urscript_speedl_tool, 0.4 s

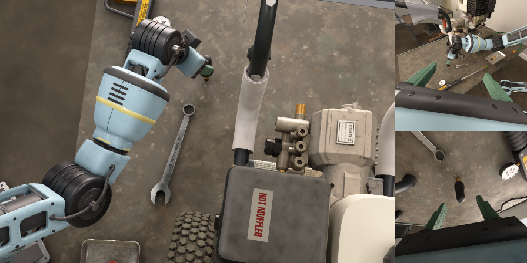R -20 980 498, 32 90 30, -68 0 73, 70. L -357 655 599, 70 50 -51, -68 24 -70, 110. Camera 1134, -2 95 32, 100 2 0

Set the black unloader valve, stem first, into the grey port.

speedl(in_tool([0.000, -0.005, 0.057, 0.00, 0.00, 0.00]), a=5) # right
rq_move(121) # right
speedl(in_tool([0.000, 0.000, 0.000, 0.00, 0.00, 0.00]), a=5) # left
rq_move(0) # left
